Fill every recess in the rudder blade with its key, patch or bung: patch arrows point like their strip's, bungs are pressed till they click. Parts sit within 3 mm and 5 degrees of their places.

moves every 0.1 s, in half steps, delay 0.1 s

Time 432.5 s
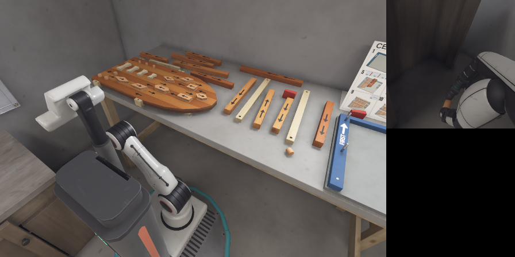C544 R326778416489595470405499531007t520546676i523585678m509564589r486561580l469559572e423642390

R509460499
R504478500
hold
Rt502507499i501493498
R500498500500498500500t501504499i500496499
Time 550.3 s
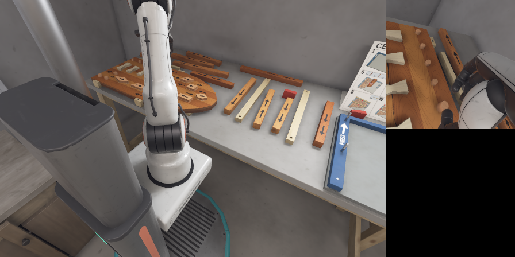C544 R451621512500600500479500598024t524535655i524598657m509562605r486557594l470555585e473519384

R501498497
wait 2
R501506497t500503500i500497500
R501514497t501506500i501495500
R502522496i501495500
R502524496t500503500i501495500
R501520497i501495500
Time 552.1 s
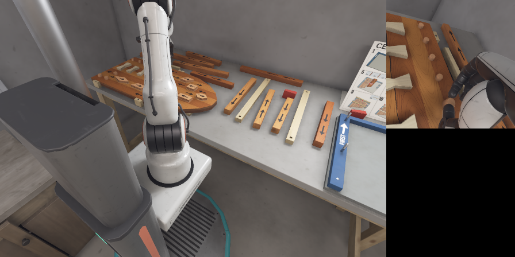C544 R451627511500600500479500598006t524545655i526582657m509562605r486557593l470555584e473520386

R501490497t501506498i501495498m500500495r500500496l501501496
R501478497t501505498m500500495r500500496l501501496
R499466498r500500496
R492464498m500500496r499501496l500501497
R472476497m500500496r499501496l500501497
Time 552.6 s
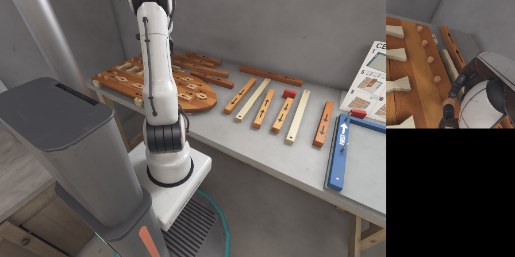C544 R451623511500600500479500598006t524545655i526582657m509562597r486557587l470557578e473519385

R446490494
R419496492m500501497r500501497l500501497
R402496491t501506498m500501497r500502498
R392498491t501507497i501494497m500501497r500502498l500501498
R389500490t501508497i501493497m500501498r500502498
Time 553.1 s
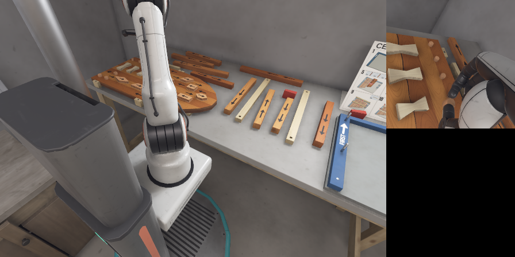C544 R434620511500600500479500598006t525545655i526582657m509563592r486559582l469558574e469519385

R389498490t501509496i502492496
R389498490t501510496i502491496r499502499
R392498491m500500499
R389498490
R392498491r500500499
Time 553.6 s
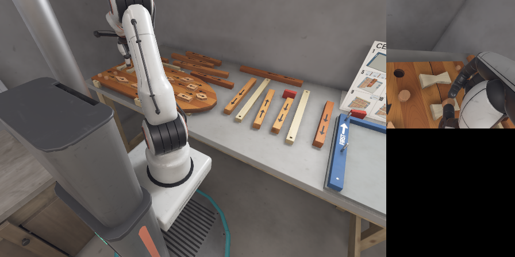C544 R407620509501600500480501598006t524546655i526582657m509564590r486561580l469559573e459523389

R396500490
R412510492
R432518494
R460518497
R485510498
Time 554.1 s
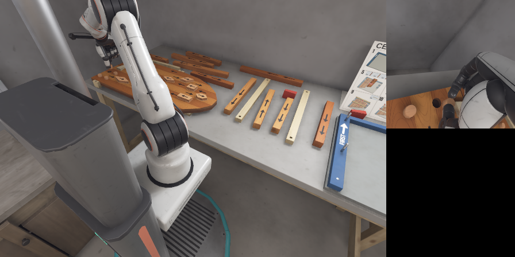C544 R377623507501600500480501598006t524546655i526582657m509564589r486561579l469559573e447530395

R499504498
Rt501508497i500493496l500500499
Rt501505498i500495498
Rm500500501l501500500
Rr500500501l501500501
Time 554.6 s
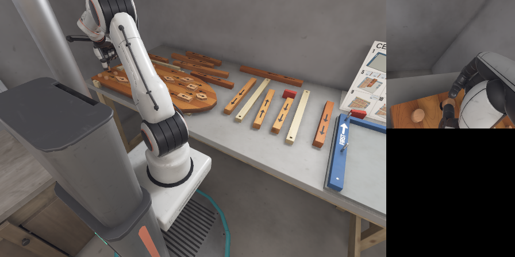C544 R375625507500600500479500598006t524545655i525582657m509564589r486561579l468559572e446530395

hold
R503498501
hold
hold
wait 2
R502502499
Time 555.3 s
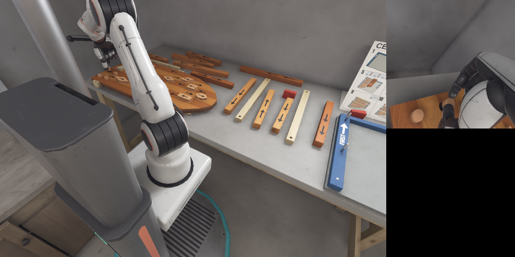C544 R375625508500600500479500598006t525545655i525582657m509564590r486561580l469559573e446530395

R501506502
R501508502
R502506499
R502504496
R501504497
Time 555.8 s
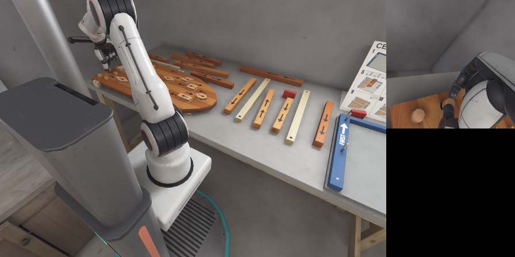C544 R375627508500600500479500598006t525545655i525582657m509564590r486561580l469559573e445531396

R500502500
R502504499
R502502499
R502504499t500506498i501495497
Rt500505498
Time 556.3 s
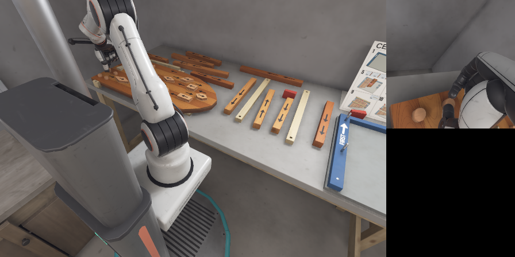C544 R375628508500600500479500598006t525545655i525582657m509564590r486561580l469559573e445531396

hold
hold
hold
R502500499
hold
R502502499
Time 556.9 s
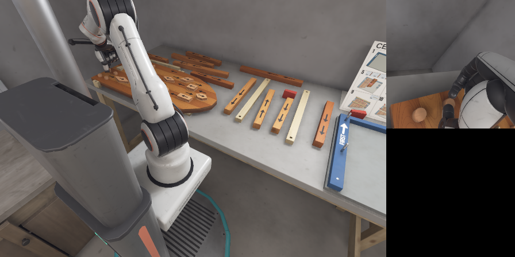C544 R375629508500600500479500598007t525545655i526581657m509564590r486561580l469559573e445531396

R502502499
hold
hold
R502494499
R502490499
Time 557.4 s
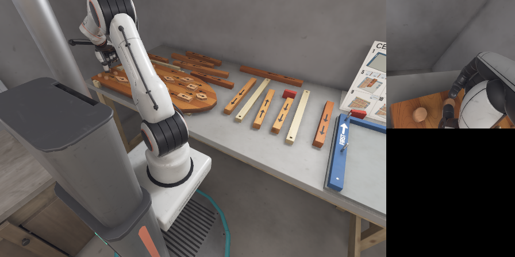C544 R375629508500600500479500598007t525545655i526581657m509564590r486561580l469559573e445531397

R502484499
R502480499
R502478499
R502478499
R503476498
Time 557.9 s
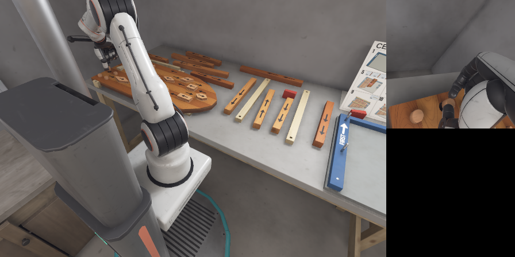C544 R375625508500600500479500598007t525545655i526581657m509564590r486561580l469559573e446531396

R511474498
R533482500500502500500
R559494503
R583500504500502500500
R603498505500504500500t500506497
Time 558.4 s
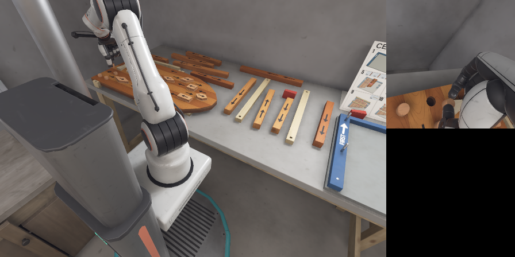C544 R382621508500600500480500598007t525545655i526581657m509564590r486561580l469559573e449528393

R610498505500504500500t500507497i501495497
R610498505500504500500t500508497i501494497r500500499
R610500505499504498500t501509496i502493496
R611498507499504498500t501510496i502492496m500500499
R611498507499504498500t501511496i501491496
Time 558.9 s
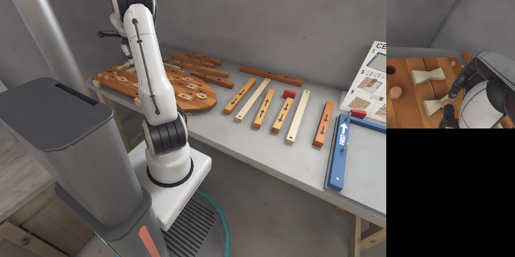C544 R414621510500600500484500599006t524545655i526582657m509564590r486561580l469559573e461522388

R610498505499504498500
R612498504499504498500
R608502505500504500500i502490495
R589508505
R568518502499502498500
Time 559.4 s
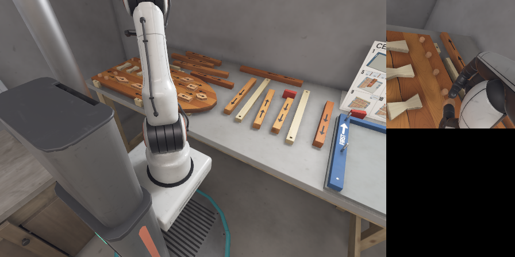C544 R444621512499600500487500599006t524546655i525582657m509564589r486561580l469559573e470519384

R540518500
R518512498501502497500
R506504498
Rt501507496i501493496l500500499
R501498497t501505498i501495498
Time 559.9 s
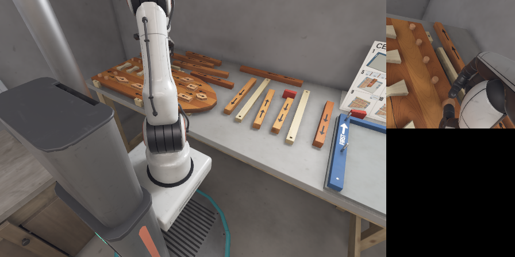C544 R451625512500600500488500599006t524546655i526582657m509564589r486561580l469559573e473519385

Rm500500501l501500500
Rl501500501
Ri501495497r500500501
hold
R499498498
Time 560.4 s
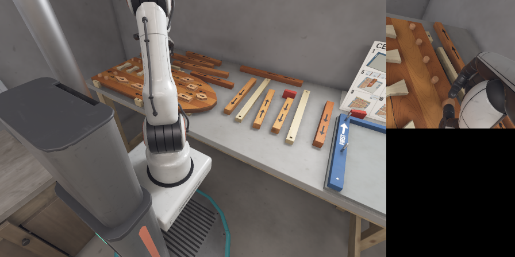C544 R451625512500600500488500599006t524545655i526582657m509564590r486561580l469559573e473519385

hold
R501498497
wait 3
R501502497
R501504497
R501504497
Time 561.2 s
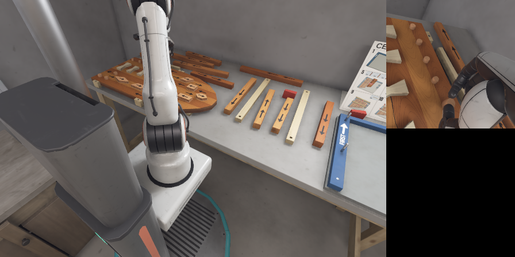C544 R451625512500600500488500599006t524545655i526582657m509564590r486561580l469559573e472519385

R502502499
hold
R501500497
R501500497
R501502497
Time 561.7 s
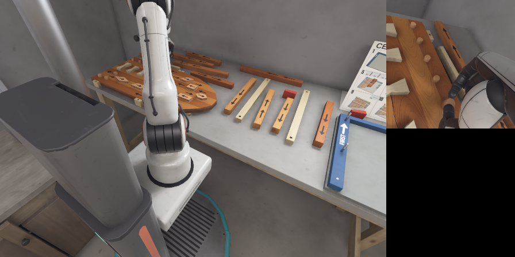C544 R451627512500600500488500599006t524545655i526582657m509564590r486561580l469559573e472520386

hold
R501502497
R501498497
hold
hold
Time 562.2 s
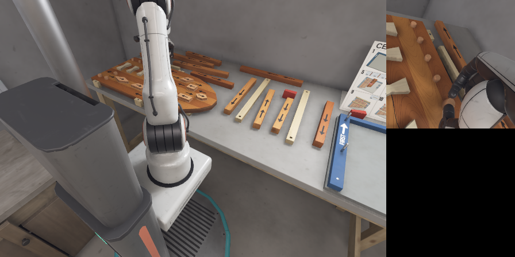C544 R451627512500600500488500599006t524545655i526582657m509564590r486561580l469559573e472520386

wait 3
R502498499t500504499i500497499
Rt500501500i500499500
Rt500499500i500501500
Rt500498500i500502500
Rt500497500i500503500
Rt500497500i500503500
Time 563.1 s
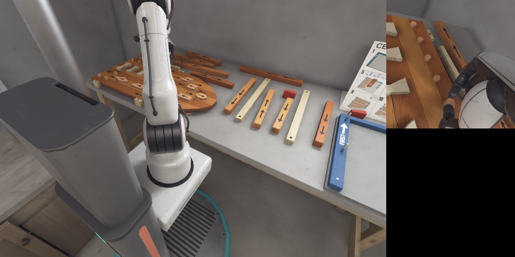C544 R451627512500600500488500599007t524545655i526582657m509564590r486561580l469559573e472520386

Rt500493499i499509499m500498507r500500504l501497503
Rt499492500i498511499m500498510r500500506l501497505
Rt500496500m500498510r500498505l501498508
Rm499500508r500495506l501499506
Rr500497505l501500505
